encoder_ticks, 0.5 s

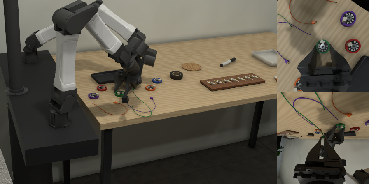R joints 18 4 135 -5 64 -24, 405 -123 84, 47 62 -63, -80 60 0, 9. L joints 30 59 62 67 63 70, 384 -18 14, -35 -32 -88, -68 74 0, 43. Camera -227 -1695 865, 35 83 -43, 93 -36 5
2256,2093,3588,1991,2771,1779,9,2388,2724,2758,2815,2764,2849,43

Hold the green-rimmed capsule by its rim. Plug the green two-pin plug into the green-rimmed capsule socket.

2514,2088,3733,1802,3172,2137,4,2388,2724,2758,2815,2764,2849,39
